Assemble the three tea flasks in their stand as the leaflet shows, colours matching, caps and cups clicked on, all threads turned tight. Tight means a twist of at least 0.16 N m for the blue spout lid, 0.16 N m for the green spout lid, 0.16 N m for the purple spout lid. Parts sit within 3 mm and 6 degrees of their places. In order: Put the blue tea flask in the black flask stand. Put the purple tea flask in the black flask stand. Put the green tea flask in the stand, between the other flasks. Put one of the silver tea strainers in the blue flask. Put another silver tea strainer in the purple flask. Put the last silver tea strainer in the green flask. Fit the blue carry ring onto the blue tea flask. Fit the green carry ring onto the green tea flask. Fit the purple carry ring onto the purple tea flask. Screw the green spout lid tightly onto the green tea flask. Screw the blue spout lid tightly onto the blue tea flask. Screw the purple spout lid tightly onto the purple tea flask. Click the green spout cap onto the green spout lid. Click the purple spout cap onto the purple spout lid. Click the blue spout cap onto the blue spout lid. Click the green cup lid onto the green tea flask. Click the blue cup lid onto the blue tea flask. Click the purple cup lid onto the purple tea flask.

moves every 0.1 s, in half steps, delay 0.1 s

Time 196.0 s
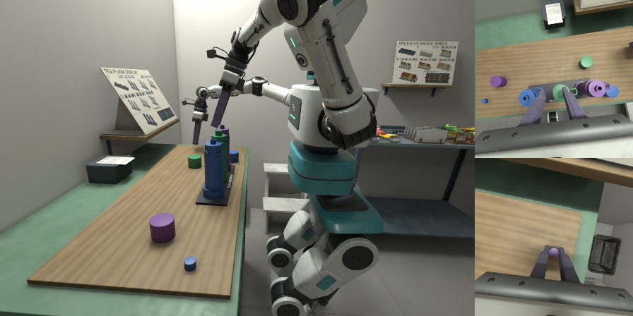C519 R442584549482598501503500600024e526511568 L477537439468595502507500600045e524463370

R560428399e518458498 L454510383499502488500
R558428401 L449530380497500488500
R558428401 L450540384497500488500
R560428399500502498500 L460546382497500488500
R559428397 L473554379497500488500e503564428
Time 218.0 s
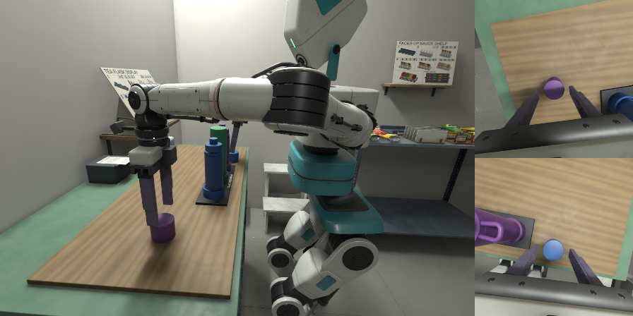C519 R492581506483599501503500600079e537503572 L451578369500600500510500599079e516507331

R500542500
R500532498
R500520500
R500510500
hold
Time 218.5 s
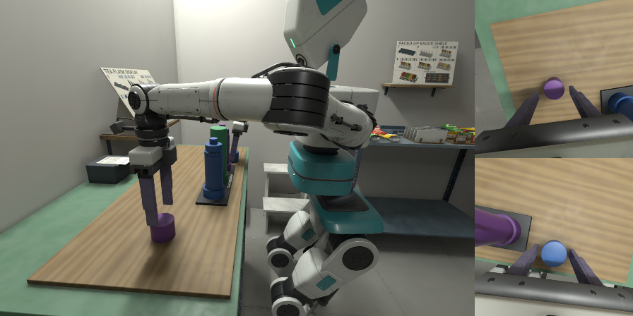C519 R492590506483599501503500600079e534507572 L451578369500600500510500599079e516507331

R500500500
R500500500500500500469
hold
hold
hold
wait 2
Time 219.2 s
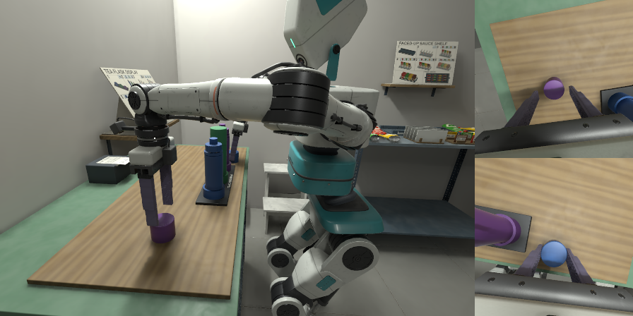C519 R492590505483599501503500600058e534507572 L451578369500600500510500599079e516507331

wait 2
R500472498e506482499
R500442492500498500500
R506416470500492500500
R513402446500484500500
R529402428500480500500e483438459
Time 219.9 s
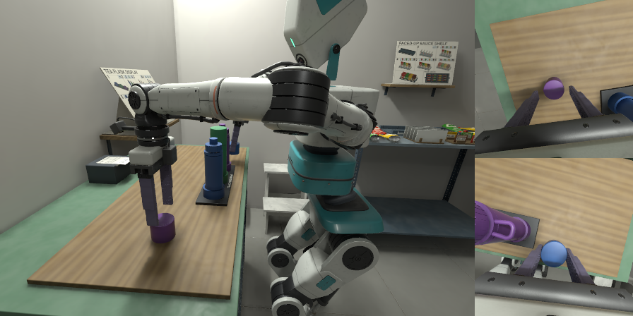C519 R493573499482598499497500600058e534498569 L451578369500600500510500599079e515507331

R547412418500478500500e483434452
R561422415500476498500e485438448
R567428412500476498500e485440442
R561430407500474498500e483442432
R548430401500472498500e481446424
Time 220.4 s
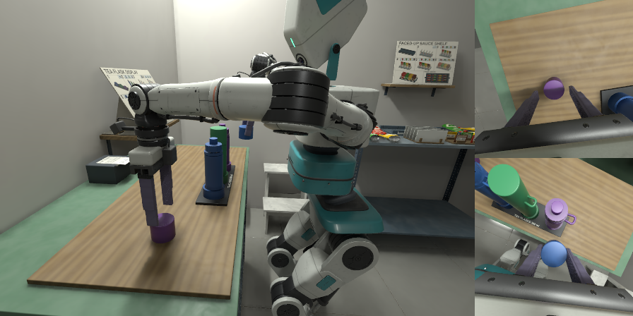C519 R507553478482598497477499597058e531484557 L451578369500600500510500599079e515507331

R517432398498470498500e474456418
R484436397498470498500e465472416
R446444403498470498500e459490417
R421452411498472500500
R407460414498472500500
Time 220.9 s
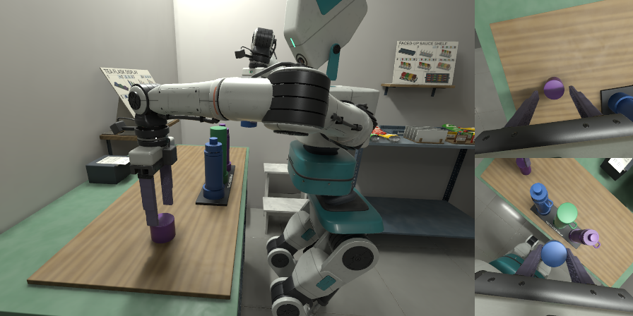C519 R504535451485599492451500587058e523474533 L451578369500600500510500599079e515507331

R406472416498472502500
R423494421498474502500
R446514430498478502500
R469532452498486502500
R486540474499494504500
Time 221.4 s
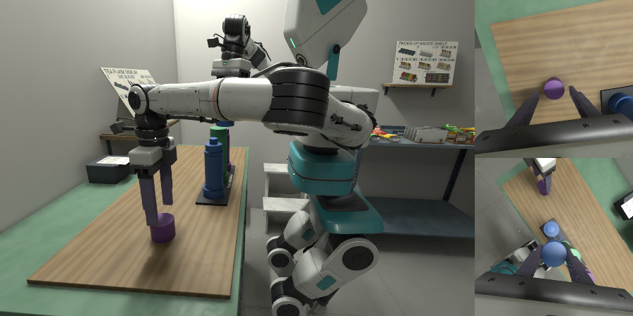C519 R485534429489599489431500573058e512480508 L451578369500600500510500599079e516507331

R496528491498498502500
R498510498
hold
hold
R486502481
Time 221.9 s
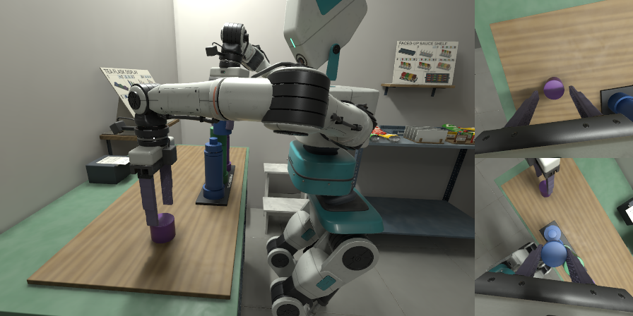C519 R484537428488599488430500572058e511481508 L451578369500600500510500599079e516507331

R473506461
R473506459
R479504468
R486512481498500502500
R492524490
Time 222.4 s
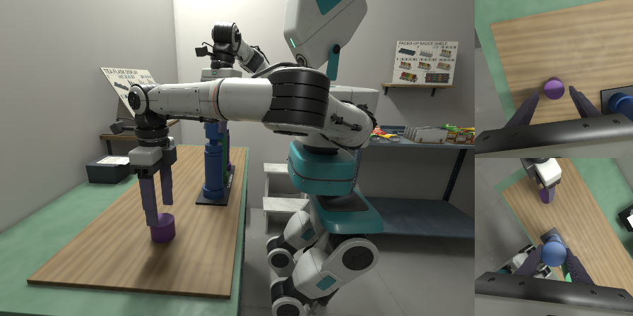C519 R478539419488599488431500572058e509484498 L451578369500600500510500599079e516507331

R497524495
R499516496
R500512500
R500512502
hold
